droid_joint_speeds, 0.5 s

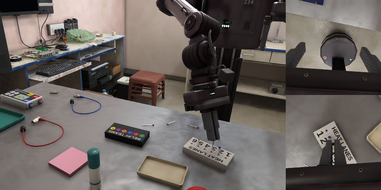R joints 96 8 -118 44 -46 23 95, 730 -48 69, 32 31 -90, 71 -70 1, 4. L joints 139 18 -128 90 -72 46 154, 513 117 266, 0 0 -100, 0 -100 0, 110. Torso joints 682. Camera 1259 -81 391, -88 -26 -40, -30 95 3

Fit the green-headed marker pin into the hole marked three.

[-0.02, 0.00, 0.00, 0.00, 0.01, -0.01, 0.00, 1.00, 0.00, 0.00, 0.00, 0.00, 0.00, 0.00, 0.00, 0.00, 0.000]
